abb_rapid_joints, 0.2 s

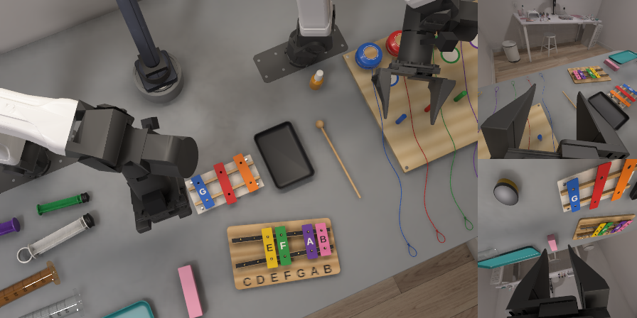R joints 56 -7 115 49 117 55, 271 -68 112, 56 3 -83, 6 99 8, 38. L joints -59 -13 141 53 20 82, 304 367 168, 80 -49 -34, -55 -83 -10, 75. Camera 424 -3 938, -21 9 -97, 40 92 0
T_ROB_R: MoveAbsJ [55.7,-6.7,115.5,48.6,116.6,55.4], vmax, fine, tool0;
T_ROB_R: g_MoveTo 38.0;
T_ROB_L: MoveAbsJ [-59.1,-12.8,140.9,53.5,20.0,82.4], vmax, fine, tool0;
T_ROB_L: g_MoveTo 75.0;

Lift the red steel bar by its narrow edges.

T_ROB_R: MoveAbsJ [59.9,4.2,105.3,57.0,114.9,62.8], vmax, fine, tool0;
T_ROB_L: MoveAbsJ [-57.9,-18.4,142.8,48.8,20.1,83.3], vmax, fine, tool0;
